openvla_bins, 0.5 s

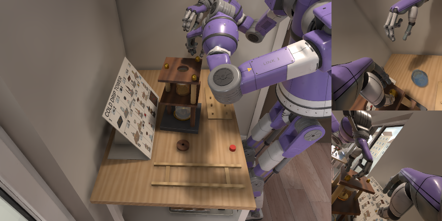R 112 -386 1094, -36 90 23, -57 -2 -82, 34, tips 15 22 125, 23 71 126, 7 71 125, -10 40 66. L 137 -248 983, 6 73 68, 75 41 -51, 25, tips 15 -27 125, 24 -67 126, 6 -67 126, -10 -40 65. Base. Camera 827, -5 -73 -68

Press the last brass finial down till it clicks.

128 128 128 128 128 128 91 128 128 128 128 128 128 128 128 128 128 128 128 119 123 133 128 128 128 66 128 128 128 128 128 128 128 128 128 128 128 129 128 128 128
